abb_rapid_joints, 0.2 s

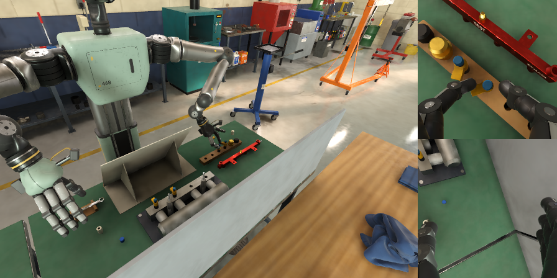R joints 83 69 -65 110 -78 0 142, 578 -316 351, 42 27 -87, 90 -26 36, 126, tips 0 -75 145, 23 74 147, 0 74 147, -23 74 147. L joints 76 71 -126 131 -43 -70 -101, 379 390 77, 49 35 -80, 59 -81 0, 28, tips 0 24 145, 23 -103 129, 0 -22 146, -23 -102 129. Torso joints 875. Base. Camera 1022 -284 833, -58 54 -61, 65 76 5
T_ROB_R: MoveAbsJ [82.7,69.1,-65.1,109.8,-78.0,-0.5,142.5], vmax, fine, tool0;
T_ROB_R: g_MoveTo 126.1;
T_ROB_R: Set_thumb [0.0,-75.3,145.1];
T_ROB_R: Set_index [23.0,73.7,146.7];
T_ROB_R: Set_middle [0.0,73.7,146.7];
T_ROB_R: Set_ring [-23.0,73.7,146.7];
T_ROB_L: MoveAbsJ [76.3,71.3,-126.0,131.1,-43.2,-70.2,-101.3], vmax, fine, tool0;
T_ROB_L: g_MoveTo 28.0;
T_ROB_L: Set_thumb [0.0,23.9,144.5];
T_ROB_L: Set_index [23.0,-102.7,129.2];
T_ROB_L: Set_middle [0.0,-21.8,146.4];
T_ROB_L: Set_ring [-23.0,-101.9,129.5];
Set_torso [875.2];
Set_base [0.0,0.0,0.0];

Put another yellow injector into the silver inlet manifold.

T_ROB_R: MoveAbsJ [82.5,69.2,-65.2,109.9,-77.8,-0.6,142.5], vmax, fine, tool0;
T_ROB_R: Set_index [23.0,73.6,146.8];
T_ROB_R: Set_middle [0.0,73.6,146.8];
T_ROB_R: Set_ring [-23.0,73.6,146.8];
T_ROB_L: MoveAbsJ [78.7,73.0,-130.8,131.4,-32.1,-70.4,-111.6], vmax, fine, tool0;
T_ROB_L: g_MoveTo 20.1;
T_ROB_L: Set_thumb [0.0,19.9,144.5];
T_ROB_L: Set_index [23.0,-102.6,129.3];
T_ROB_L: Set_middle [0.0,-16.8,146.4];
T_ROB_L: Set_ring [-23.0,-102.2,129.3];
Set_torso [876.4];
Set_base [-0.1,0.1,0.0];
